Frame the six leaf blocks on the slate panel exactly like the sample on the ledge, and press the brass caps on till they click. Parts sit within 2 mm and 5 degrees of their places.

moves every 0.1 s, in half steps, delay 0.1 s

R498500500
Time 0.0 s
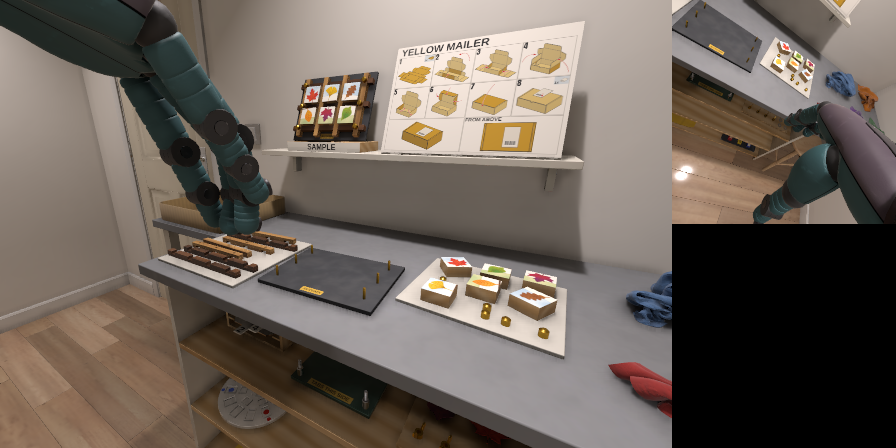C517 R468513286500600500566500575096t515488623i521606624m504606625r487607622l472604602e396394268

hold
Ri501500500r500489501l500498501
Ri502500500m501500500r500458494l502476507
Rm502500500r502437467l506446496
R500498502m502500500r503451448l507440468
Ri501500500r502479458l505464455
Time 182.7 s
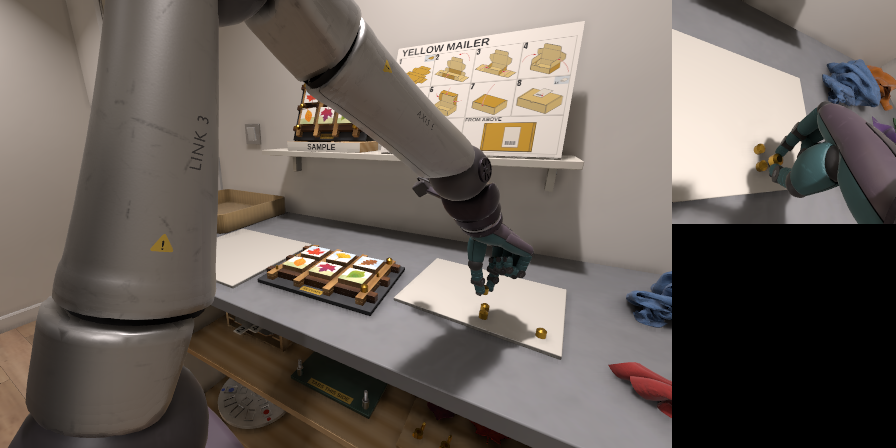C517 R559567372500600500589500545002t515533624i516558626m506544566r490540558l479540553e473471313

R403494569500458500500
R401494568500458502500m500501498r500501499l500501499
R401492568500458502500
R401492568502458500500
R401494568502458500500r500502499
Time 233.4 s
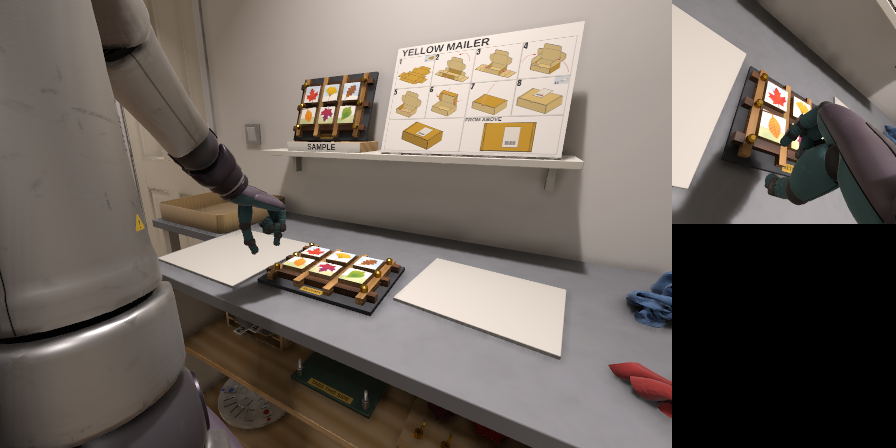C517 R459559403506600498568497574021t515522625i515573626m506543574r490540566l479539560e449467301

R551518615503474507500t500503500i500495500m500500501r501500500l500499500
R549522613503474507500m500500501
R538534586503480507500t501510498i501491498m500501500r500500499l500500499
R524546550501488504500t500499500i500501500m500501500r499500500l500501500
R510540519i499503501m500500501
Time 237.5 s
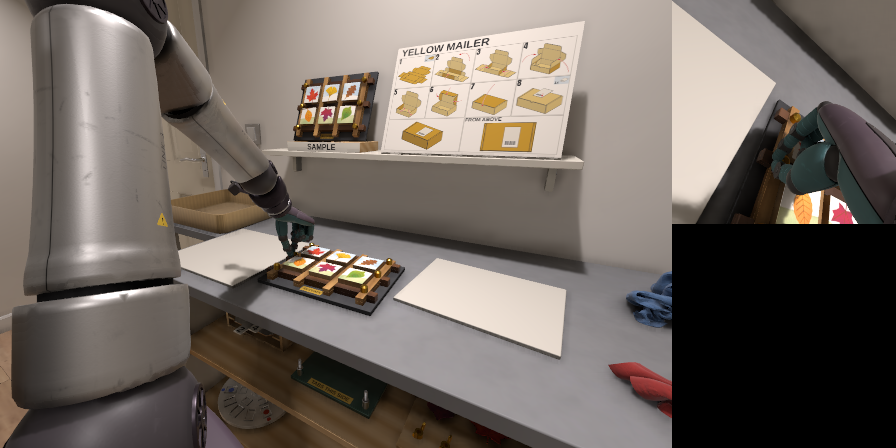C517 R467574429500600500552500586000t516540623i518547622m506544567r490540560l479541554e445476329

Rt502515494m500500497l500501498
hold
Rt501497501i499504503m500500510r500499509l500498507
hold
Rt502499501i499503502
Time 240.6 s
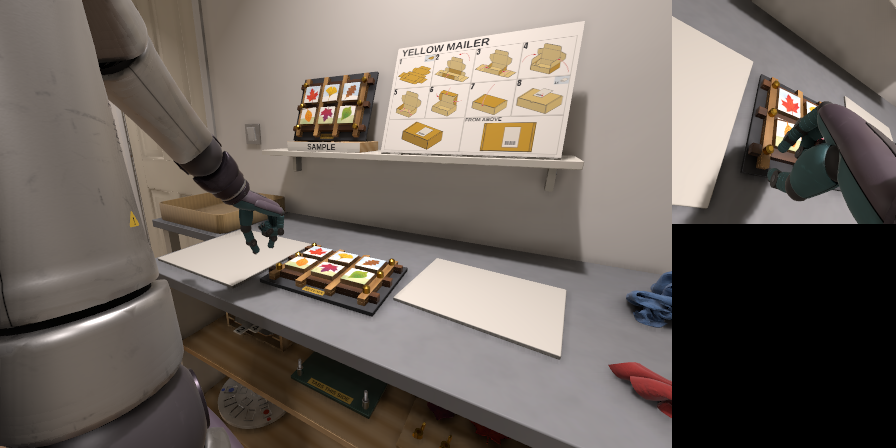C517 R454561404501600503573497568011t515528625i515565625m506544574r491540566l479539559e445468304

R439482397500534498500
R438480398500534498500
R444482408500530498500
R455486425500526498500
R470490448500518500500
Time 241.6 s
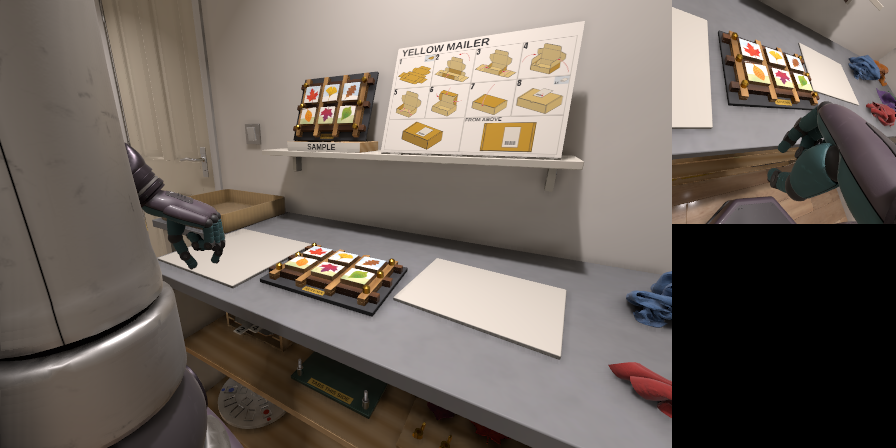C517 R436556375504600505592494540011t515528625i515565625m506544574r491540566l479539559e454467293

R500498498t500499500i500503501m500500501
Rt500491502i500513503m499501512r499499505l500500501
Rt500477502i501523502m498510532r499502527l501498514
Rt500467499i501532498m497539545r496527550l499509537
Rt501470496i504525497m498559535r497558548l495541546
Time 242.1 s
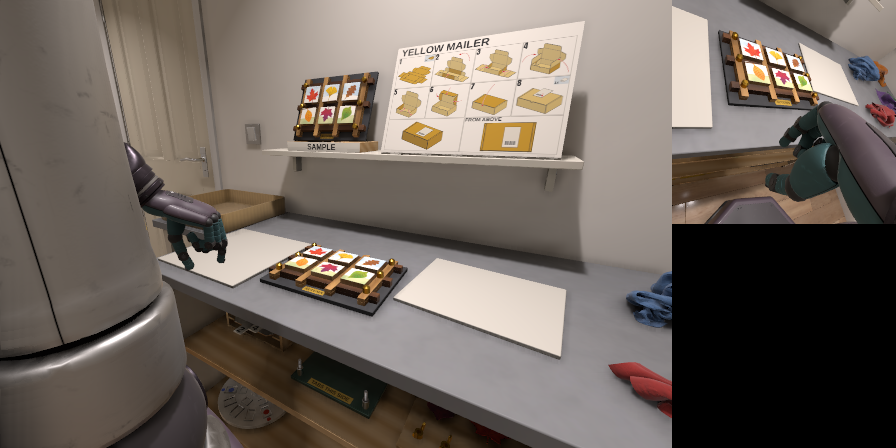C517 R436556375504600505592494540029t515518627i516579628m506545590r490538576l480538564e454467293

Ri505516497m500542517r497557526l491561527
Rm501523501r501533505l494552503
Rm500510499r501517498l498525494
Rt500499500r501509498l500510496
Ri500501500m500504500l500504498
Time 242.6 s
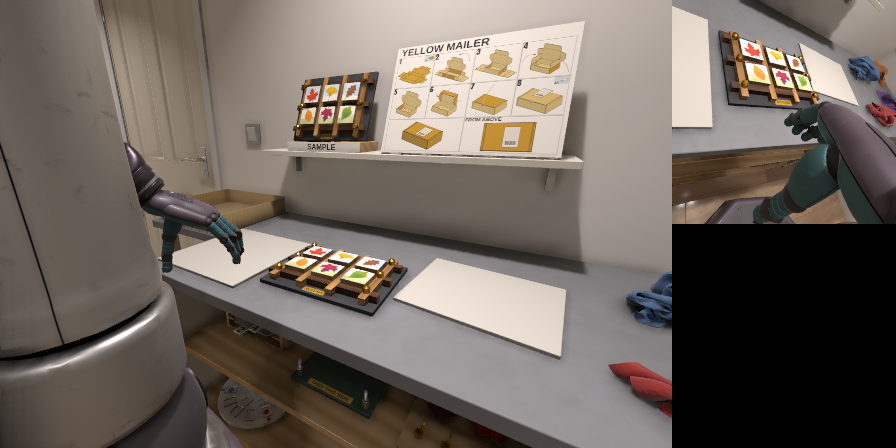C517 R436556376504600505592494540096t515488623i521605624m504603625r487601623l472600604e454467293

hold
hold
hold
hold
hold
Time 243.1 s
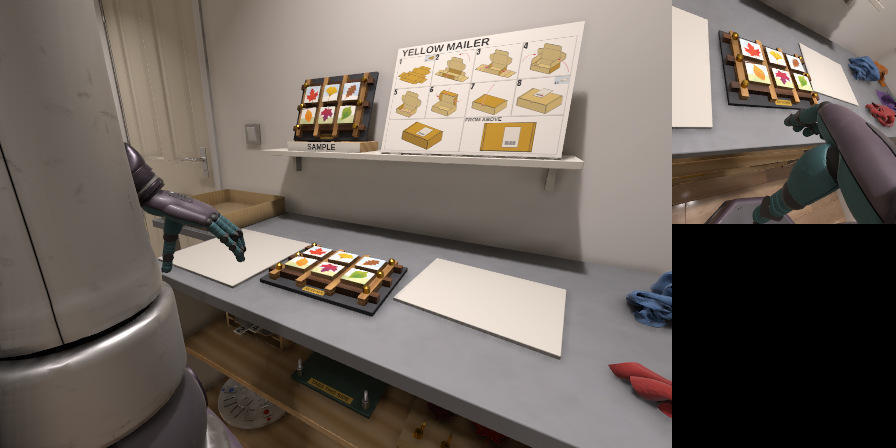C517 R436556376504600505592494540096t515488623i521605624m504606625r488607622l472604602e454467293

hold
hold
hold
hold
hold
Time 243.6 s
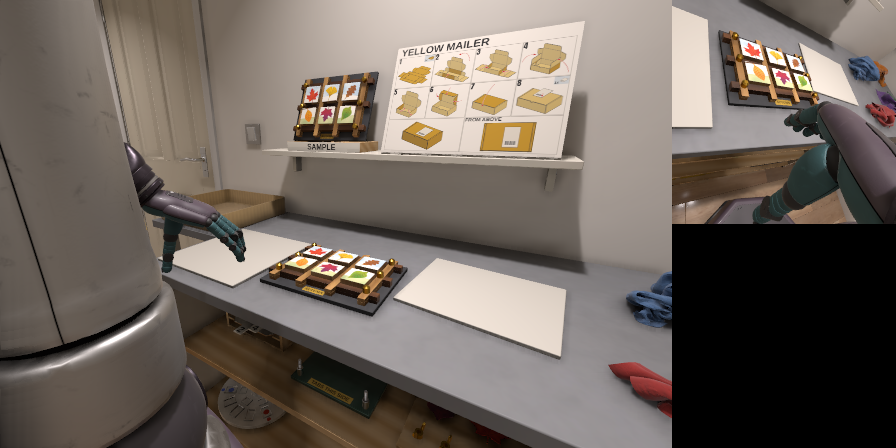C517 R436556376504600505592494540096t515488623i521605624m504606625r488607622l472604602e454467293

done
